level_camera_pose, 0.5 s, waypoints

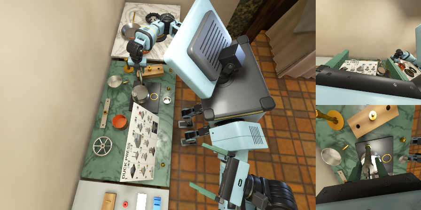R -128 820 581, 0 100 0, 100 0 -6, 39. L 126 472 -6, -90 15 40, 39 -8 92, 110. Base. Camera 1801, 0 93 37, 100 0 0
R468705395500600500600500494039 L531618248410515540539492592110 B500500500

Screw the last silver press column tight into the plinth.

R468705395500600499549500587039
